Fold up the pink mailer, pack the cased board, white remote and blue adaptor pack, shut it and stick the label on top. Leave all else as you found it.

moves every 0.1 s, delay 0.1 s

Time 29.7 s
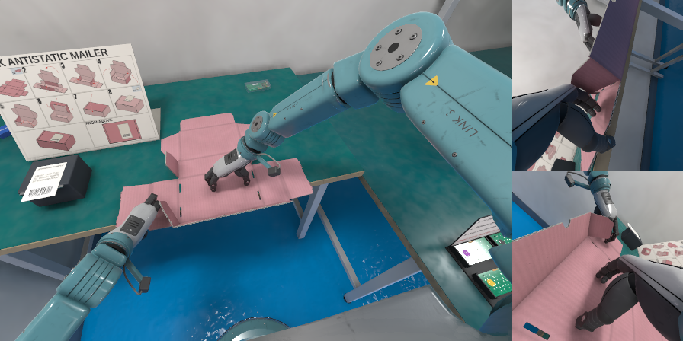C552 R481632343498600507401499484080t515499624i521596626m504593625e549535322 L428634318467582546462533414052t516486624i521418626m504419625e401601210 E486552

L500499503488500511500t500487498
Rt500505501m500500501 L500500504487499511500t499489498i501510499m500501500
Rt500504501 L501501505487497511500t498491499i501510499
Rt500503501i500497501 L501501505487496510500t497493500i501509500m500499500
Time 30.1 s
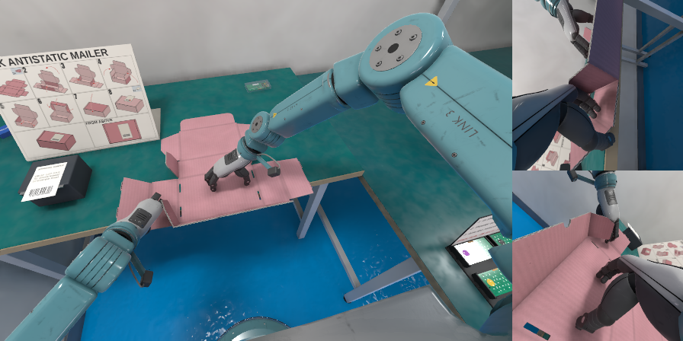C552 R480632343498600507401499484081t515499624i521596625m504593625e549535322 L428632318455582535458515411047t519482624i519417625m504424625e401601218 E486552

Rm500501500 L500500504488496509500i501508500m500499500
Rt500502500i500498500 L499499502497499504500t497495499i501506500m500498500
L497497500507503498500t496500500i501503500m500497501
L497496498513505493500t496503500i502500500m500497501
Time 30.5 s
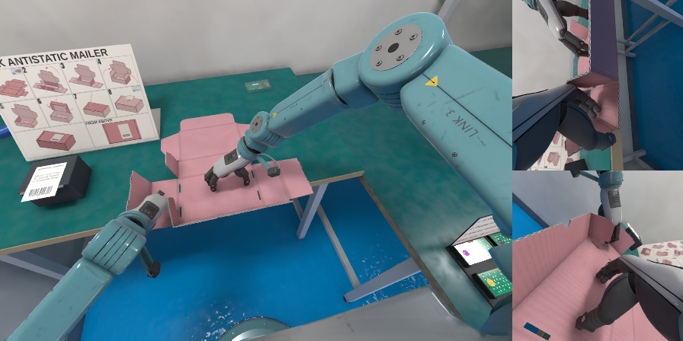C552 R480632343498600507401499484080t515499624i521595626m504593625e549535322 L428631318446580526460503408048t519483625i519419625m504422625e404603225 E486552

L499494498515506492500t497505500i501498500m500497500
L500493498516506493500t498505500i501497500
L500493498516506493500t498504500m500498500
Rt500502501 L499494497516506492500t499504500i500498500m500498500
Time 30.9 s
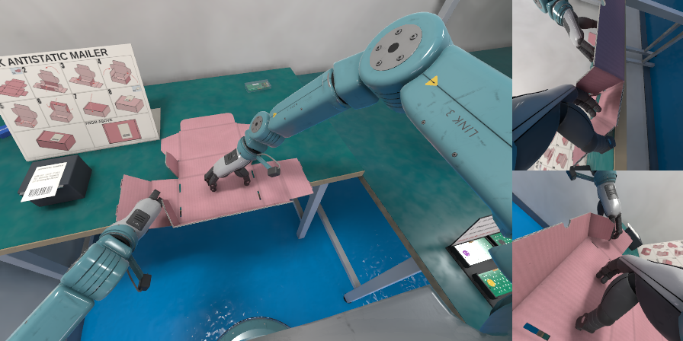C552 R480632343498600507401499484081t515499624i521595625m504593625e549535322 L428628317456577547454526415054t516488624i521419625m504419625e400600213 E486552

L499494497516506492500t499503499i500498500m500497500
L500493497515507493500t499502500i500498500
L503489498512509495500
L508481500507513497500
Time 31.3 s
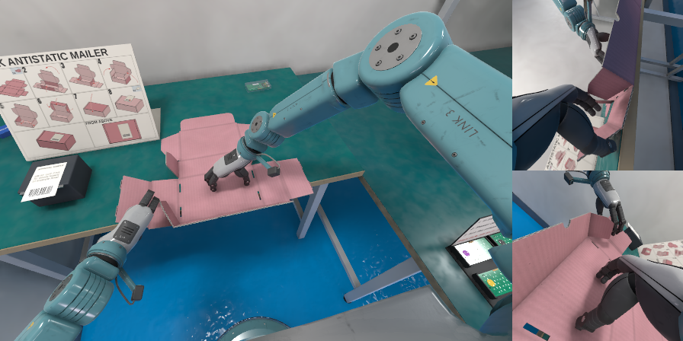C552 R480632343498600507401500484080t515499624i521595625m504593625e549535322 L429625317470568567451549428062t515493624i521417625m504416625e401599201 E486552

L514473501503517499500
L520472502500519501500t500497500
L525474503500519504500t500499500i500501500
L530479504500518505500t501493500i500504500m500502500
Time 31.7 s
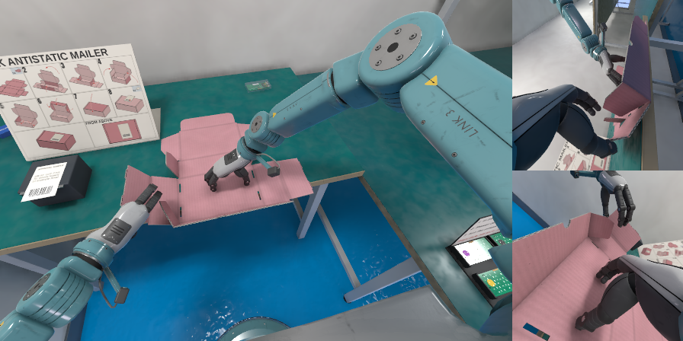C552 R481632343498600507401500484080t515499625i521595625m504593625e549535322 L435615317487564576438555444064t514495624i521416625m504416625e390591205 E486552

L534484504500517507500t501487500i500508500m500504500
L536490505500516509500t502478498i500513499m500507499
L536495506500515511500t502479498i500511499
L535501506500514513500t501503500i500494500m500498500
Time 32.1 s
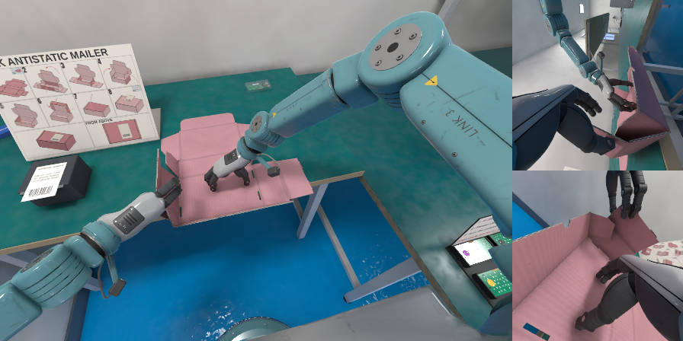C552 R480632343498600507401500484080t515499625i521595625m504593625e549535322 L449608318499563578421547461049t515485624i521424625m504419625e381582219 E486552

L533505503500512513500t500512501m500496501
L524500489500508508500t500516501e500494518
L514495477499503503500t502511500
L505494481
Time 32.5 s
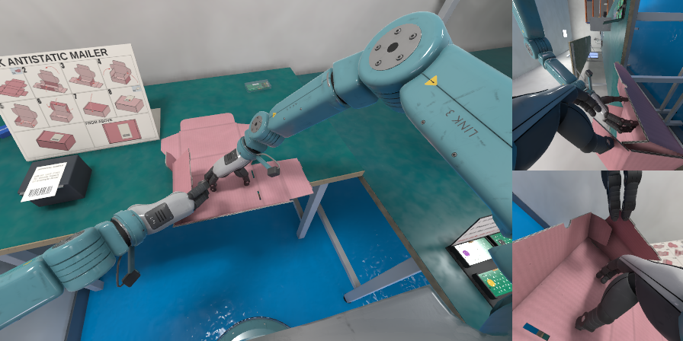C552 R480632343498600507401500484080t515499625i521595625m504593625e549535322 L462607317502562578409533476056t513489624i521419625m504418625e381579232 E486552

L502498493t502501500
Lt500496500
Lt500495500
L499500502
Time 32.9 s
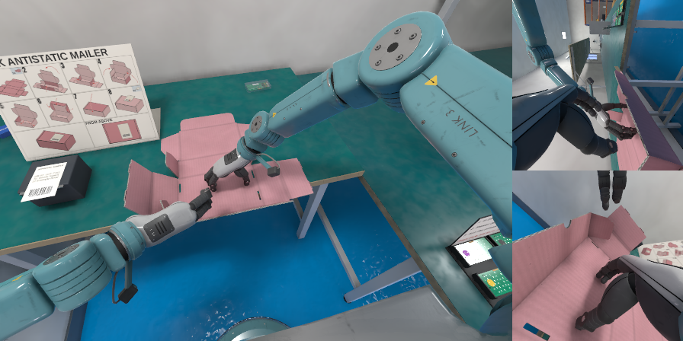C552 R480632343499600507401500484080t515499625i521595625m504593625e549535322 L463606312502563578409533476061t516493624i521418625m504418625e380579230 E486552

hold
R502507499
R502498499
R503487500500501501500t501506500i500496501m500498500e510490500 L500502503499500500500t499502500i500497500m500497500
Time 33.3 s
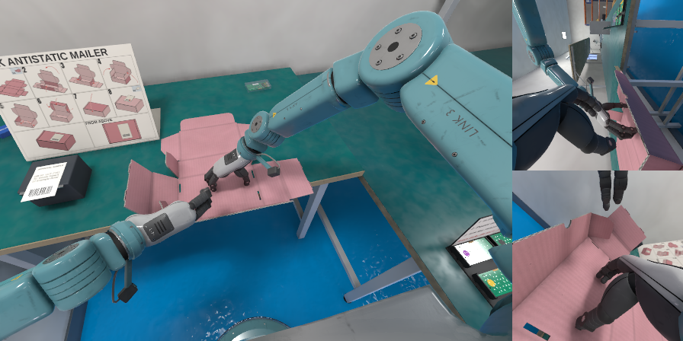C552 R481632343499600507401500483080t514499625i521595625m504593625e549535322 L463606312502563578409533476057t516490624i521418625m504418625e380579230 E486552

R510482503503507503500t501516500i500490501m500494500e521483500 L502507513493501501500
R519483505505513504500t502528498i500483500m500489499e529482500 L504513524485501502500
R524488505505517504500t500498500i501500500m500498501 L505517532481501503500t500504500i500496500m500496500
R524488506506518505500t500495500i500501500m500499501 L505518533480501503500t500502500i500498500m500498500
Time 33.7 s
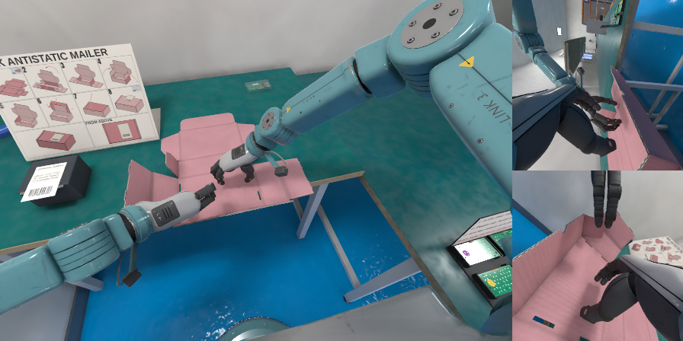C552 R486626344496599512400496496050t516519624i521582626m504586625e556529322 L464610319501573568408528472061t515491624i521415625m504415625e381576238 E486552

R523487506506518505500t499487500i500506500 L504517532481501503500t500504500i500496500m500496500
R524487506506517505500 L505517532481501503500
R524488505506517504500 L505518532481501503500
R525490504506517504500t500502500i500499500m500498500 L504518533480501503500
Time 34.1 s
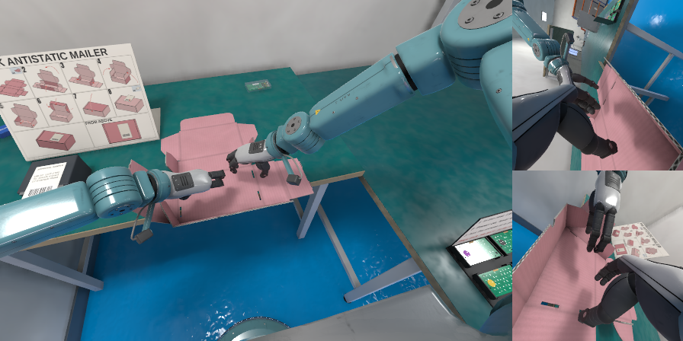C552 R496620347493597522403489521065t515507625i521587626m504587626e569525321 L466618332498589546406515468069t515495624i521411625m504411625e386566258 E486552

R534500497503518505500t500503500i500501500m500499500e545516490 L504518533480501503500
R543510489501518506500t500511500i500495500m500496499e561535483 L504518530482501503500
R547517479500518506500t500504500i500497500m500496500e565548474 L504521518489501501500
R543518472501518506500t500504500m500495500e559549467 L502524506
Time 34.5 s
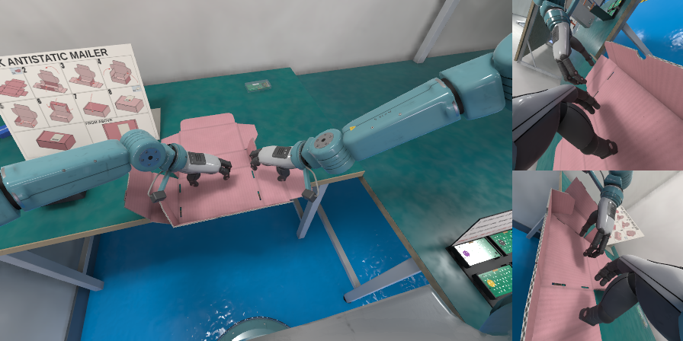C552 R511621345492596527413480544058t515513625i521585626m504584625e588531316 L467626344495597522405502467070t515495624i521411625m504411625e399559275 E486552

R533515468501519506500i500496500m500496500e546546466 L499523500
R524512469501519506500 L499518500
R511508473500519506500 L499512500
R497505479500519507500t500503500m500498500
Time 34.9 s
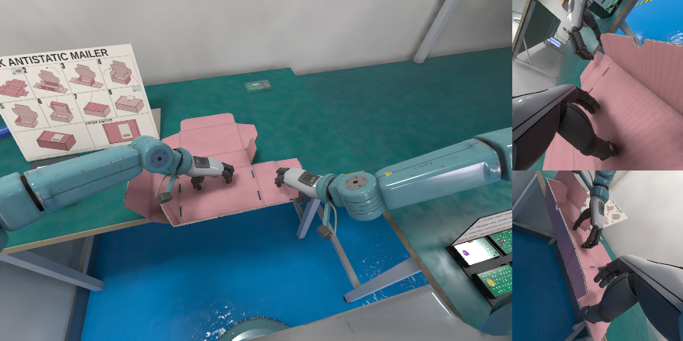C552 R524627332492595531430473566052t515514625i521581626m504580625e607549304 L468632345495598521406502467072t514498624i521411625m504411625e404564277 E486552

R479500486500518507500t500508499i500496499m500497499 L497512499499500500500
R469495492500517506500t500501500i500498500m500499500 Lt501497501
R476495497500511503500t500498500i500499500m500501500 Lt501496501
Li500499501
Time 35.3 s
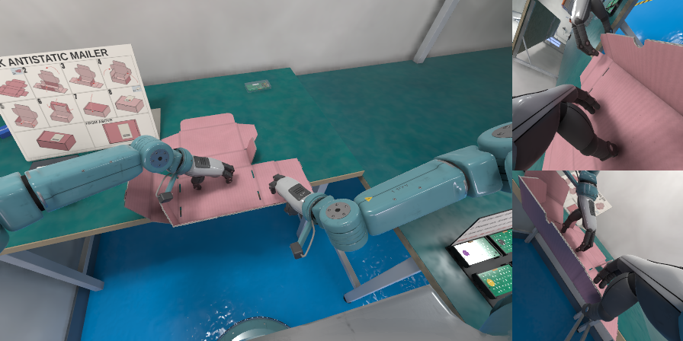C552 R515626326491594533451467581045t515518624i521578625m504578625e600560307 L468632345495598520406502467072t514498624i521411625m504411625e404564277 E486552

Lt502496501
hold
R500501502500500500500 Lt502495500
R499501501e502504497 Lt502497500
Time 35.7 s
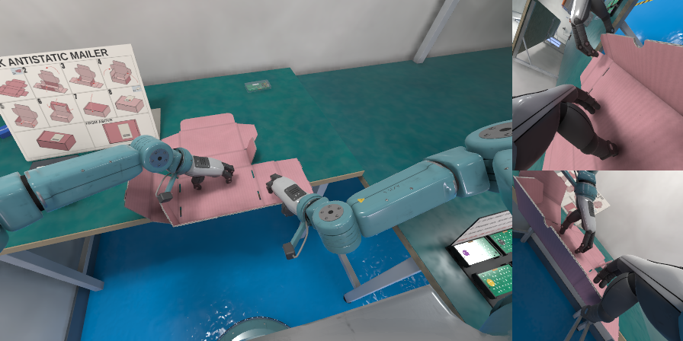C552 R515626327491594533453467582049t515515624i521579626m504579625e597561308 L468632345495598521405502467071t514497624i521411626m504411625e404564277 E486552

Re507514489 Lt501494500i500503500m500502500
Re512522481 L498512500t501490501i500506500m500503500
Re513525477
Re511525476 Lt501491501i500504500m500501500
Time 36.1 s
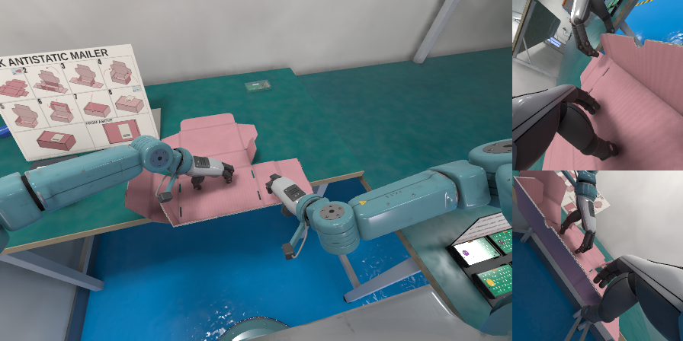C552 R514626326492594533453467582049t515515624i521579626m504579625e599567304 L468632345495598520405502467071t514498624i521411625m504413625e404564277 E486552

Re509525476 Lt501493500i500503500m500499500
Re507524476 Lt501494500i500502500
Re505524475 Lt501495500
Re503524474 Lt501496500i500501500m500499500
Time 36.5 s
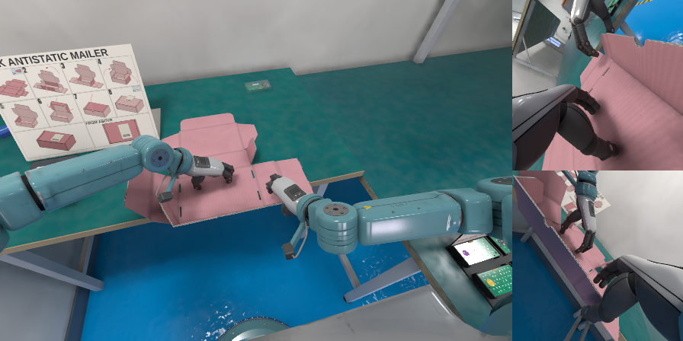C552 R514626326492594533453467582049t515515624i521579626m504579625e603577294 L468632345495598520405502467071t514498624i521411625m504412625e404564277 E486552

Re501524473
Re499524471
Re497524470 Lt501496501m500499500
Re494524468
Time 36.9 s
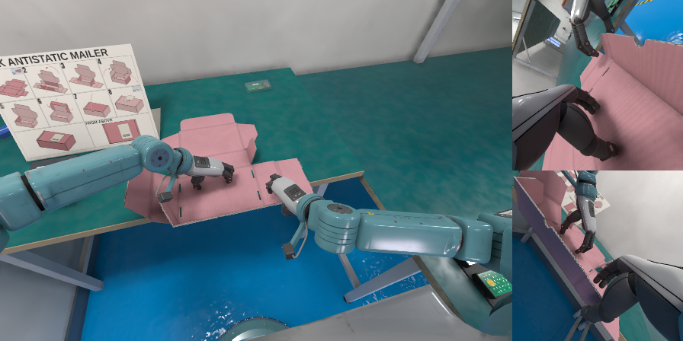C552 R514626326491594533453467582049t515515624i521579626m504579625e604587283 L468632345495598520405502467071t514498624i521411625m504412625e404564277 E486552

Re491524467 Lt501497501i500500501
Re488524465
Re484524464
R500500502e480523463 Lt501496500i500501500
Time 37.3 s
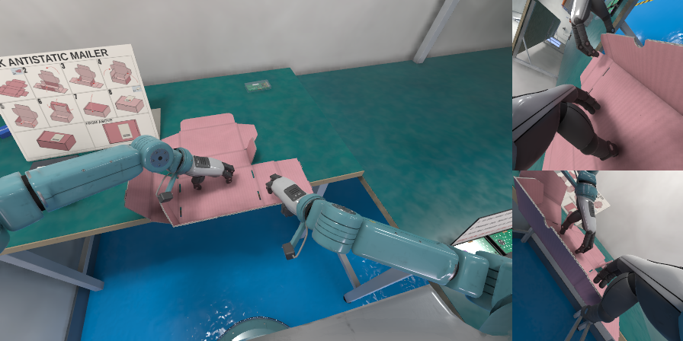C552 R514626326491594533453467582049t515515624i521579626m504579625e600597269 L468632345495598521405502467072t515498624i521411626m504411625e404564277 E486552

Re476522462 Lt501493500i500502500m500501500
Re473520462 Lt501492500i500503500
Re469518462 Lt501493501
Re473513470 Lt501495501i500502500
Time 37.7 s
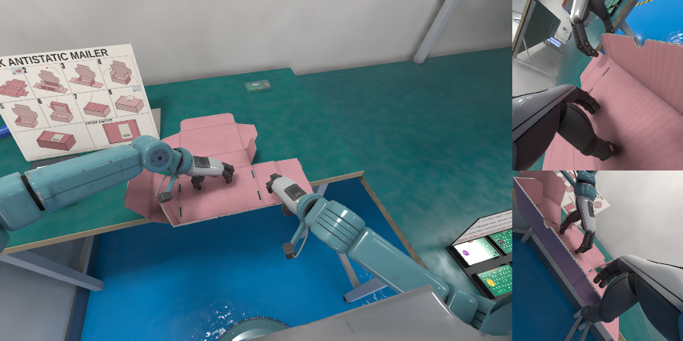C552 R515626327491594533453467582049t515515624i521579626m504579625e591605254 L468632345495598521405502467071t515498624i521411625m504412625e404564277 E486552

Li500501500
Lt501496500m500499500
hold
hold
R500501501
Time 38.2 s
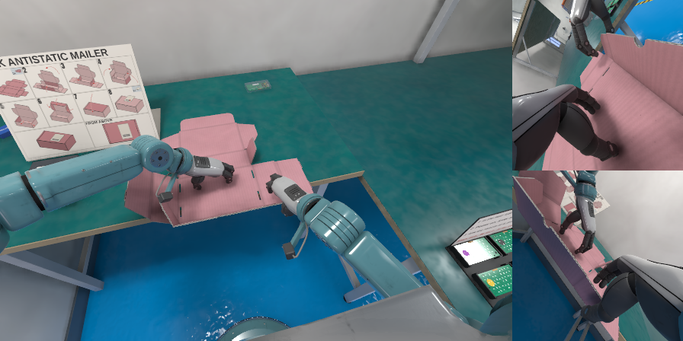C552 R514626326491594533453467582049t515515624i521579626m504579625e584609246 L468632345495598521405502467072t515498624i521411625m504411625e404564277 E486552

R500499505
R499493516498500499500 Lt501497500
R496488525496500499500
R490486527495500499500
R484487524495500499500
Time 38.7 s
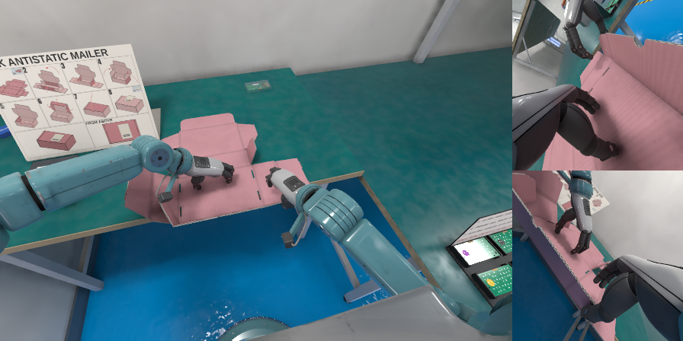C552 R514623332492595531452469582050t515514624i521579626m504579625e582609253 L468632345495598521405502467072t515498624i521411625m504411625e404564277 E486552

R477488519495500499500
R473491513495500499500
R472495507495500499500
R473498502495500499500t501503500e480497521
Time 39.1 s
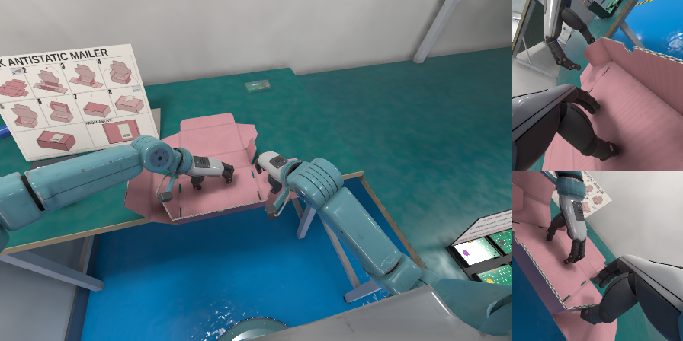C552 R506618339494597524452476584052t514513624i521579626m504579625e571610266 L468632345495598520405502467072t515498624i521411625m504411625e404564277 E486552

R474501497495500499500e488495521 Li500500501
R477504493496500499500t502503500e493495517
R479506488e494497507
R484507487e495500499
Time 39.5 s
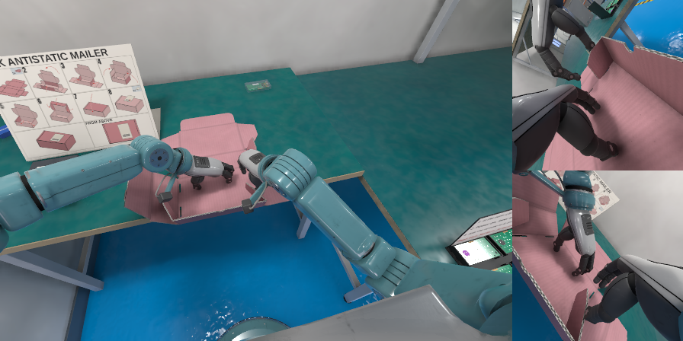C552 R495618337496598518452482586050t514514624i521579626m504579625e565608274 L468632345495598521405502468072t515498624i521411625m504411625e404564277 E486552

Rt502501500
R502500502
R514492514502500501500
R524486520503500501500t501499500
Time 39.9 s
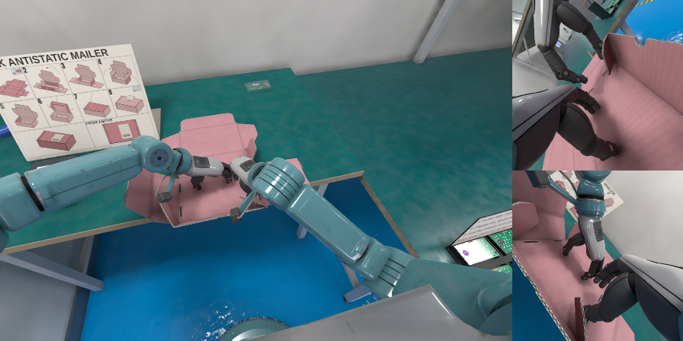C552 R492619334496598517452483586048t515516624i521579626m504579625e564608275 L468632345496598521405503468071t515497624i521411626m504411625e404564277 E486552

R532487517
R529491511t500498500
R517496506t499499500
hold
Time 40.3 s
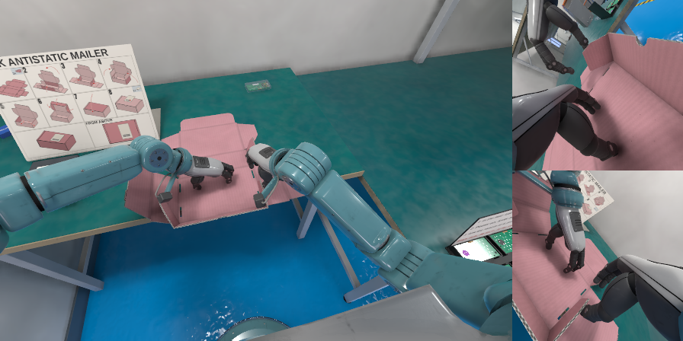C552 R503614340495598520452480585049t516515624i521579626m504579625e572606277 L468632345496598521405503468071t515497624i521411626m504411625e404564277 E486552

hold
hold
hold
R500502502
hold
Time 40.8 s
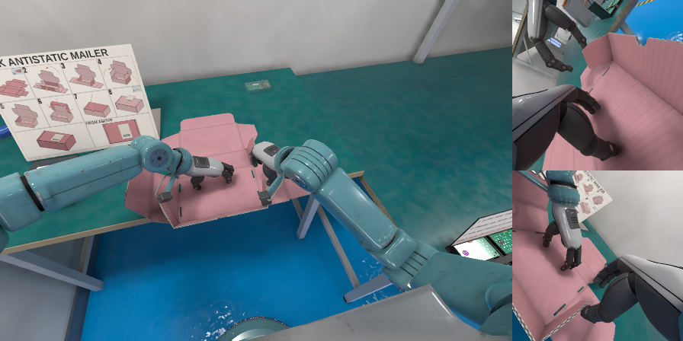C552 R504614341495598520452480585050t515515624i521579626m504579625e573606277 L468632345496598521405503468071t515497624i521411626m504411625e404564277 E486552

R500502502
hold
hold
R511510500507497500500t500498500i500502500m500501500
R523518497514495499500t500497500i500503500m500502500
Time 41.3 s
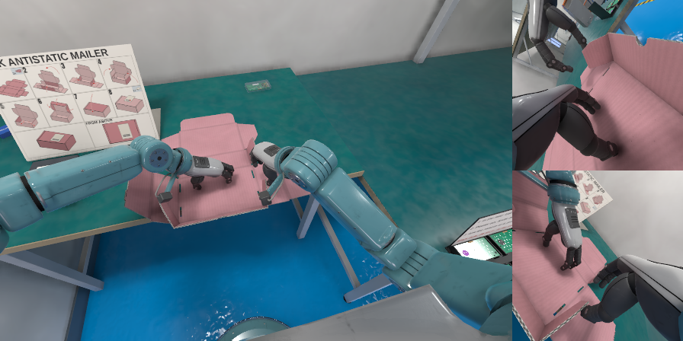C552 R504614341494598521451479585050t515515624i521579626m504579625e573606277 L468632345496598521405503468071t515497624i521411626m504411625e404564277 E486552

R529520492517493499500t500495500i500505500m500504500
R527517490518493499500
R525516489518493498500
R522514488517493498500
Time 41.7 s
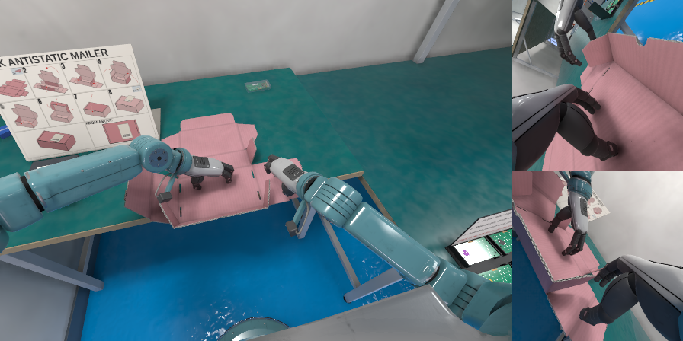C552 R516621338493590544443460572058t515510624i521583626m504583625e590604263 L468632345496598521405503468071t515497624i521411626m504411625e404564277 E486552

R519512489517492499500
R514513491516493499500
R508523496511495499500
R501531503
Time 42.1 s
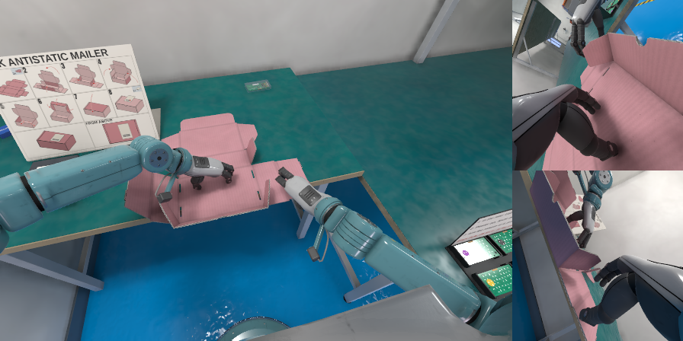C552 R523626334489577563436446555059t515510624i521584626m504583625e600600247 L468632345496598521405503468071t515497624i521411626m504411625e404564277 E486552

R496524516
R493511525499500499500t500501500i500499500m500499500
R494504520497500495500
R497502509494500490500t500503500i500498500m500498500
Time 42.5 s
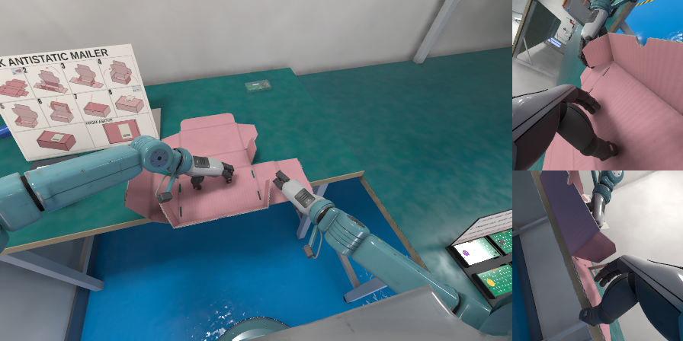C552 R521634341490577564435447554058t515510624i521584626m504583625e596603247 L468632345496598521405503468071t515497624i521411626m504411625e404564277 E486552

R499502503493500487500t500504500i500499500m500499500
R499502503493500485500t500510500i500496500m500498500
R498501503494500485500t501516498i500492499m500496499
R499499502495500485500t501521497i500488499m500494499e497496525
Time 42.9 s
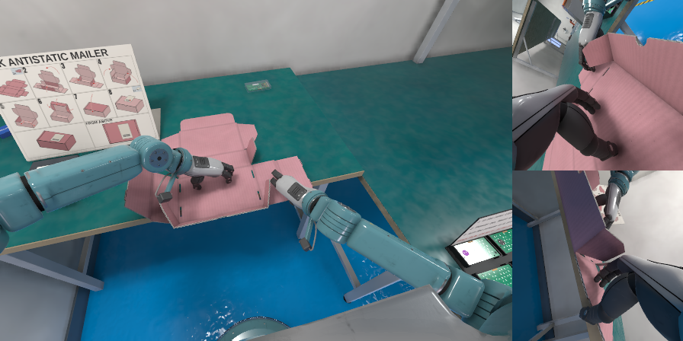C552 R521635341505582557426465558054t516512624i521582626m504581625e597601259 L468632345496598521405503468071t515497624i521411626m504411625e404564277 E486552

R499499502496499485500
R498500503495500484500i501486499m500496500
R498501504494502484500t499514498i501487499m500498500
R497501504493503485500t498512498i501488499m501500500
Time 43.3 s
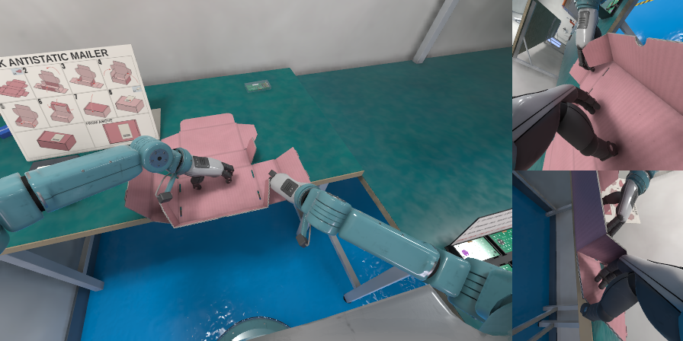C552 R521633341521582554421482558047t518518624i520584625m504575624e595600268 L468632345496598521405503467071t514497624i521411626m504411625e404564277 E486552

R497502504492504485500t498510499i501489499m500501500
R498501504493504486500t497509499i501490499
R500500503499501495500t497506500i501492500m500502501
R502498501505497505500t496499500i501496500m500504501
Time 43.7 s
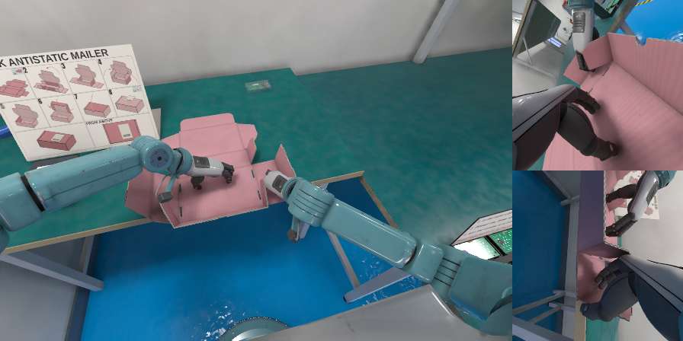C552 R521631341536580548422498562045t519518624i519581625m504576624e588602274 L468632345496598521406503467071t514497624i521411626m504411625e404564277 E486552

R503495500508495512500t497495501i501501501m500505501
R502493500510494514500t498495500i502503500
R501494499511494514500t498494500i501504500m500503500
R501494498511494514500
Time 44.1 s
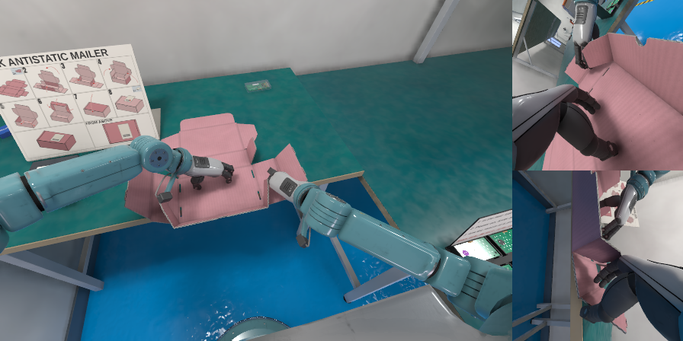C552 R521629341519578560419477555053t516513624i521580625m504581625e595600268 L468632345496598521405503467071t515497624i521411626m504411625e404564277 E486552

R502494498510494514500t499495500i500503500m500502500
R502494498510494514500m500502500
R501493498510493513500t500497500i500502500m500502500
R499490497508491511500
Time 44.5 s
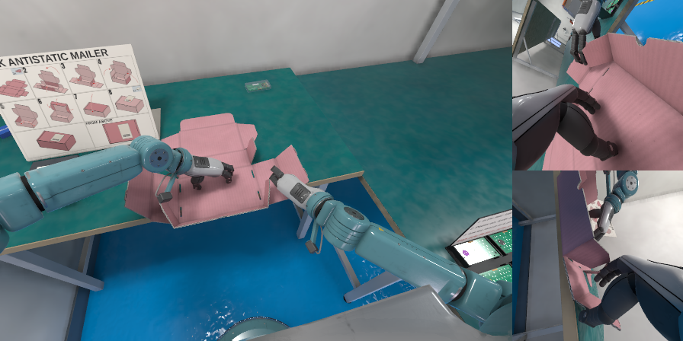C552 R521626340498569572422454542061t515507624i521583625m504583625e602599258 L468632345496598521405503467071t515497624i521411626m504411625e404564277 E486552

R494481496505487507500m500501500
R488474495502483502500t500501500
R481472493501481499500t500502500
R476475491501481497500i500499500
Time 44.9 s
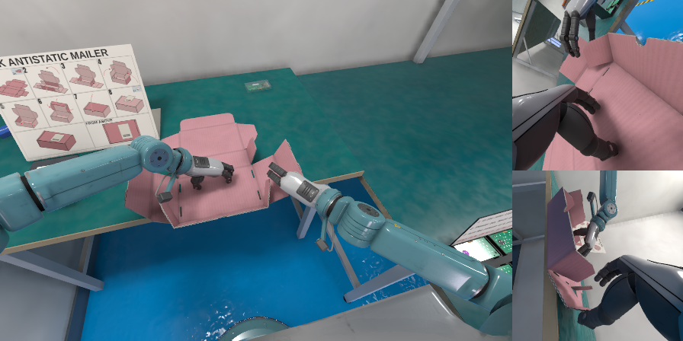C552 R517617338478564574420445523064t515505624i521584625m504584625e607594258 L468632345496598521405503467071t515497624i521411626m504411625e404564277 E486552

R471479489502482495500t500507500i500496500m500498500
R468483489503483494500t501513500i500493500m500496500
R467490488504484492500t502520499i500489499m500494499
R466496488505485490500
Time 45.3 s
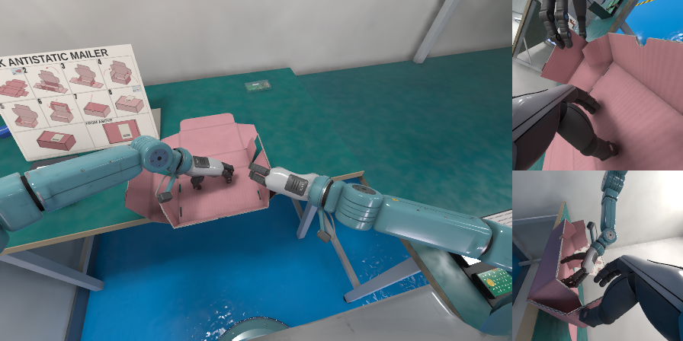C552 R504608333464563569413451500054t514511624i521579625m504582625e611584275 L468632345496598521405503467071t515497624i521411626m504411625e404564277 E486552

R466502489506486489500t501497500i500505500m500502500
R470505488506488489500t500490501
R484500480504492492500t500488501i500508501
R498495474t502492500
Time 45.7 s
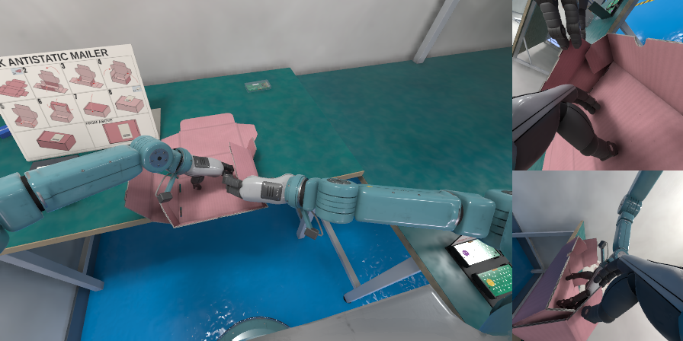C552 R492608327462562568408466479054t513512624i521581625m504582625e604580290 L468632345496598521405503467071t515497624i521411626m504411625e404564277 E486552

R504495481
hold
Rt500503500
hold
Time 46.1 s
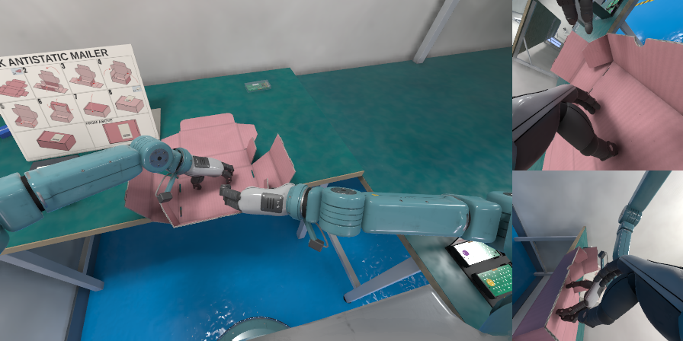C552 R492606320462563568408467478060t516507624i521582625m504582625e605580289 L468632345496598521405503467071t515497624i521411626m504411625e404564277 E486552

R500500502t499504500
hold
Rt500501500
R500501512497500497500
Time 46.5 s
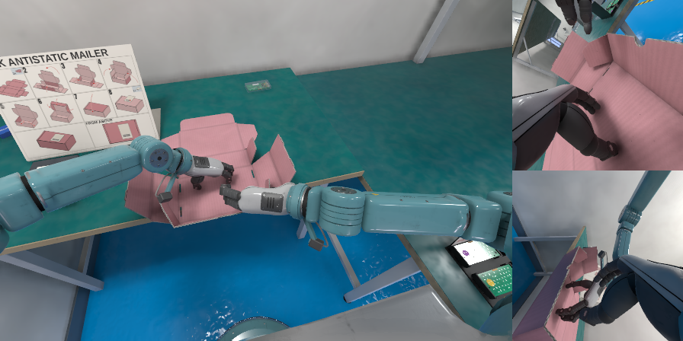C552 R492606320461563568408467478057t515511624i521582625m504582625e605580289 L468632345496598521405503467071t515497624i521411626m504411625e404564277 E486552

R500501530492500492500t501509500i500494500m500497500
R501500543489500488500t500503500i500497500
R502500547487499487500t500505500i500495500m500495500e485452542
R503500546487499487500t499504500i500495500m500495500
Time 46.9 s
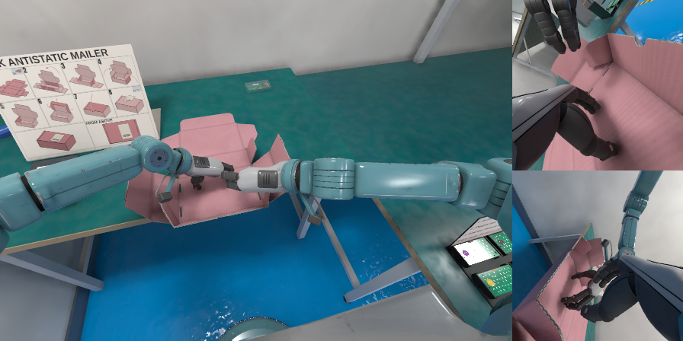C552 R493607332470574560405477481049t516515624i521579626m504580625e602572299 L468632345496598521405503467071t515497624i521411626m504411625e404564277 E486552

R503500547487500487500i500495500m500495500
R502501548487500487500t500504500i500494500m500495500
R502502549487500487500t500504500i500495500m500495500
R501503549488500487500t500504500i500495500m500495500
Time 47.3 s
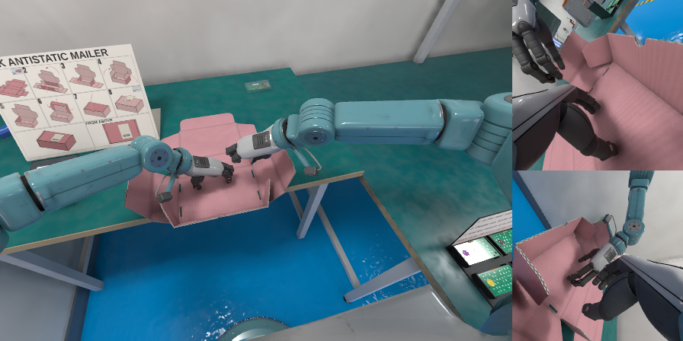C552 R495608351485588545402492483039t515520625i521572626m504574625e593553313 L468632345496598521405503467071t515497624i521411626m504411625e404564277 E486552

R500506549488500487500t500504500m500495500
R499508545488500488500i500497499m500499500
R497509541489500489500t501510498i500493498m500497499
R497510537491500490500t500502500i500499500m500499500
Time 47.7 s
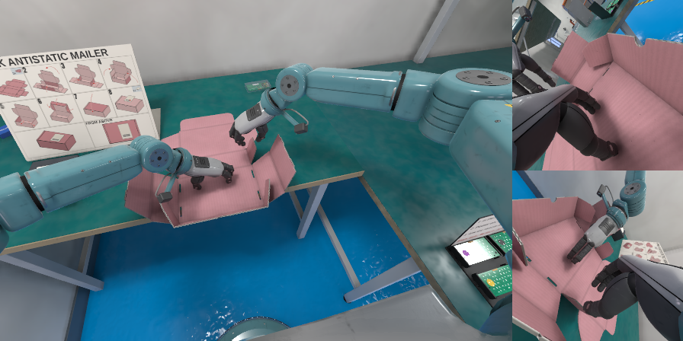C552 R495610369501596530402507483030t515524625i521568625m504569625e576548320 L468632345496598521405503467071t515497624i521411626m504411625e404564277 E486552

R498520525495500494500t500505499i500498500m500498500
R500531511t499498501i500502501m500500501
R502533504t500503500i500498500m500496500
R501527503t500500501i500501500m500499500
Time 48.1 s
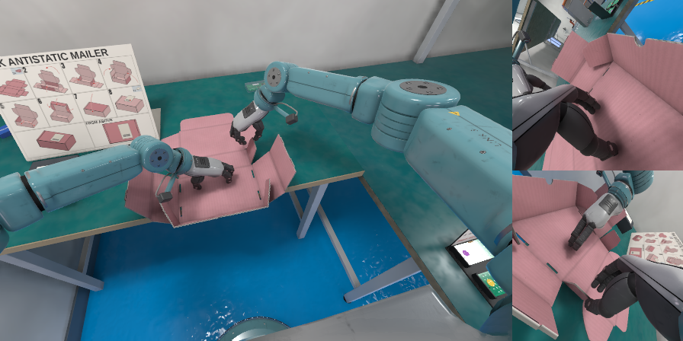C552 R495619376508597523403512481025t515528624i521566625m504568625e559553321 L468632345496598521405503467071t515497624i521411626m504411625e404564277 E486552

R500517502t501511497i500493498m500496498
Rt499500500i500500501m500499500
Rt500504499i500499500m500499500
Rt501510497i500495498m500497499
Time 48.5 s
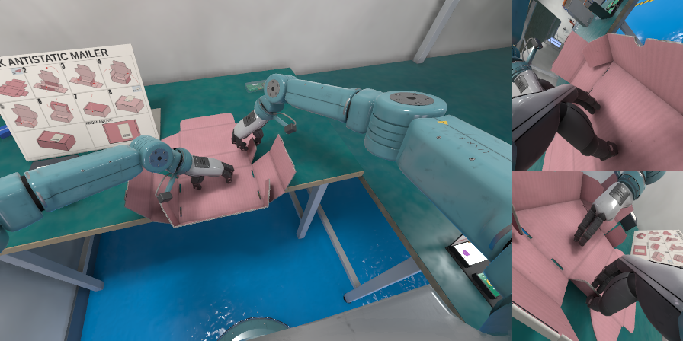C552 R495625377508597524402512482016t515533623i521563625m504565624e557557320 L468632345496598521405503468071t515497624i521411626m504411625e404564277 E486552

R500501502t500500501i500497500m500498501
Rt500500501m500497501
Rt499497502m500497501
Rt500501501i500497501m500495500
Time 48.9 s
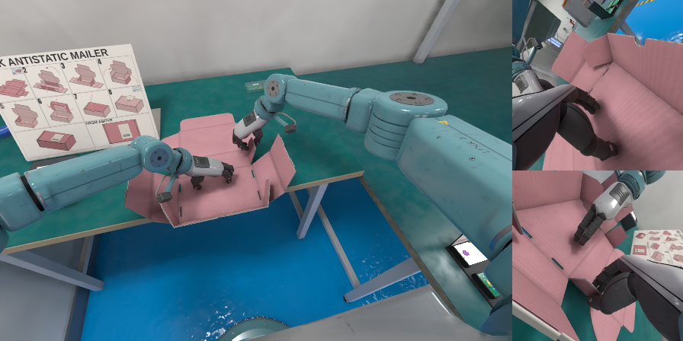C552 R495625377508597524402513482012t515534624i521561625m504562625e557557320 L468632345496598521405503467071t515497624i521411626m504411625e404564277 E486552

Rt500503500i500496500m500495500
Rt500504500i500495500m500495500
Rt500504500i500494500m500495500
Rt500504500i500495500m500495500
